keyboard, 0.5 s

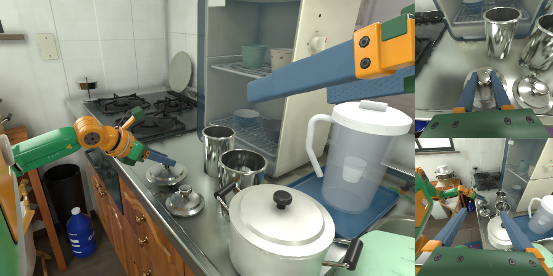R 85 54 216, -40 40 82, 91 10 39, 80. L -103 351 607, 61 59 54, 66 0 -75, 30. Camera 1265, 1 42 91, 100 -2 0

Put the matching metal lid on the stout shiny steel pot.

R> a1 L> d29 r86 s29 e9 x30
